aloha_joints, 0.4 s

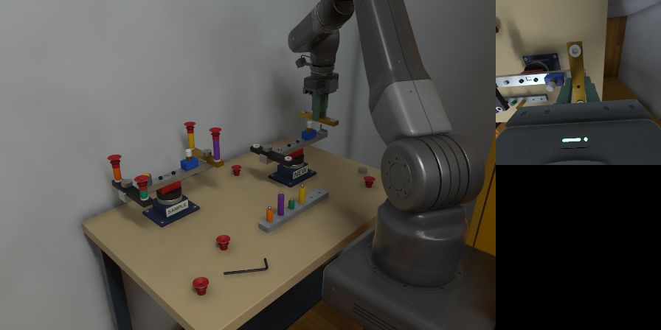R joints 30 50 66 0 64 150, 545 -358 960, 0 0 -100, -1 -100 0, 23. Torso joints 487. Base. Camera -165 622 1380, 65 -62 -44, -70 -72 -2
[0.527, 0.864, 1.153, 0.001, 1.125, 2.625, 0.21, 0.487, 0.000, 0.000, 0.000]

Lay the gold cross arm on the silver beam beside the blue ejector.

[0.534, 0.858, 1.189, 0.017, 1.061, 2.611, 0.00, 0.488, 0.000, 0.000, 0.000]
